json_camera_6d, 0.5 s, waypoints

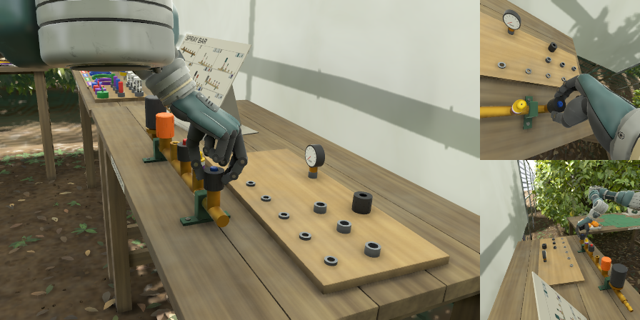R -41 21 700, -5 94 34, 99 8 -7, 27, tips 14 23 124, 24 65 125, 6 65 125, -10 43 56, -22 42 51. Base. Camera 369, 4 -94 -34
{"arm": {"position": [-0.041, 0.021, 0.700], "rotation": [0.096, -0.335, 0.937, 0.994, 0.077, -0.074], "gripper": 0.027, "thumb": [0.014, 0.023, 0.124], "index": [0.024, 0.065, 0.125], "middle": [0.006, 0.065, 0.125], "ring": [-0.010, 0.043, 0.056], "little": [-0.022, 0.042, 0.051]}, "base": [0.000, 0.000, 0.000]}

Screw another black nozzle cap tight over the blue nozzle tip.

{"arm": {"position": [-0.041, 0.022, 0.697], "rotation": [0.946, -0.070, 0.318, 0.323, 0.333, -0.886], "gripper": 0.012, "thumb": [0.016, 0.037, 0.122], "index": [0.023, 0.060, 0.124], "middle": [0.006, 0.058, 0.123], "ring": [-0.011, 0.042, 0.056], "little": [-0.021, 0.041, 0.052]}, "base": [0.000, 0.000, 0.000]}
